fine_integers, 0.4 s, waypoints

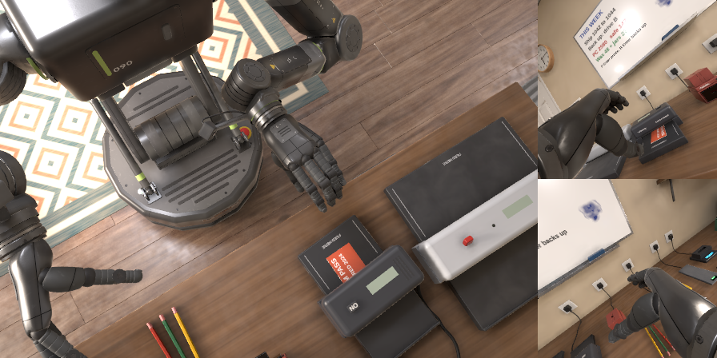R 511 -203 336, 68 59 -43, 68 -73 6, 96, tips 15 -12 123, 21 106 124, 4 106 125, -13 107 122, -28 104 102. L 467 126 130, 79 6 -62, -61 -4 -79, 80, tips 15 0 124, 21 -94 126, 4 -95 125, -13 -95 122, -28 -96 107. Camera 588 -43 933, -22 14 -96, 52 85 1
51104,-20338,33633,-22221,-9207,-14293,9600,1493,-1201,12307,2112,10563,12425,394,10632,12533,-1255,10666,12163,-2815,10435,10224,46657,12628,13036,-17286,16074,-7846,7990,1514,45,12424,2121,-9434,12551,363,-9456,12540,-1270,-9450,12196,-2785,-9557,10680

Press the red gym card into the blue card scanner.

done
